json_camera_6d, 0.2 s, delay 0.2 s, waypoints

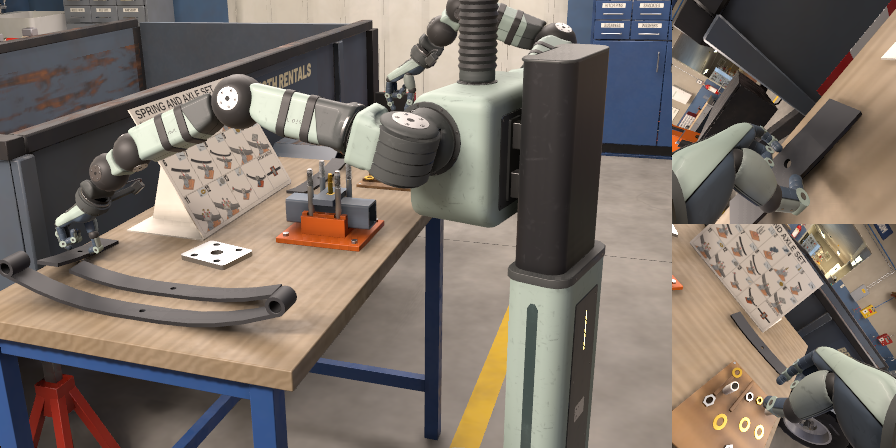R 153 -281 1941, 3 95 33, -94 -9 34, 10, tips 12 23 105, 12 56 106, 6 36 62, -9 34 55. L -495 56 1577, 1 94 34, 94 11 -33, 24, tips 15 -16 92, 13 -66 92, 5 -38 53, -8 -35 48. Base. Camera 1388, -3 -94 -34
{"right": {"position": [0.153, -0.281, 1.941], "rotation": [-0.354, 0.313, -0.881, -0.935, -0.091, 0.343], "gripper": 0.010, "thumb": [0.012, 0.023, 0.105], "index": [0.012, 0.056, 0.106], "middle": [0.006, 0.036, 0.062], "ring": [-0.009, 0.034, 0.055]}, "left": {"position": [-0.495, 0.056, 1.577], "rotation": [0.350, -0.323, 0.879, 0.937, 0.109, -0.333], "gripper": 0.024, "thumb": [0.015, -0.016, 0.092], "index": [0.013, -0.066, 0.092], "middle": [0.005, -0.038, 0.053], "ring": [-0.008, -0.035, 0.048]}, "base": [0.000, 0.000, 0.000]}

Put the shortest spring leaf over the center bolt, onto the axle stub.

{"right": {"position": [0.153, -0.281, 1.940], "rotation": [-0.342, 0.316, -0.885, -0.939, -0.087, 0.332], "gripper": 0.011, "thumb": [0.013, 0.024, 0.105], "index": [0.012, 0.055, 0.105], "middle": [0.006, 0.037, 0.061], "ring": [-0.009, 0.034, 0.055]}, "left": {"position": [-0.495, 0.042, 1.573], "rotation": [0.359, -0.327, 0.874, 0.933, 0.115, -0.340], "gripper": 0.009, "thumb": [0.015, -0.033, 0.086], "index": [0.016, -0.047, 0.085], "middle": [0.005, -0.038, 0.053], "ring": [-0.008, -0.035, 0.048]}, "base": [0.000, 0.000, 0.000]}
